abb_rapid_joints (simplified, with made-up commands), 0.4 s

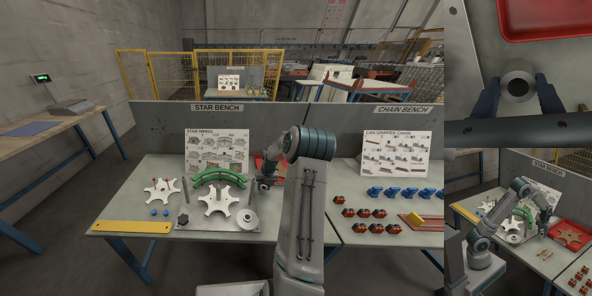R joints 21 38 9 100 -8 43 -2, 569 -131 31, 0 0 -100, -10 -99 0, 43. Torso joints 520. Base. Camera 12 144 688, 83 -6 -56, -7 -100 0
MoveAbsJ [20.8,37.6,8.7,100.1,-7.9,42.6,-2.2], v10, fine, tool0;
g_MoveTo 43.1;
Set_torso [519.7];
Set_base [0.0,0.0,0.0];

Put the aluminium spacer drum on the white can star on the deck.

MoveAbsJ [21.0,33.8,9.2,99.3,-7.0,47.3,-2.6], v100, fine, tool0;
g_MoveTo 31.2;
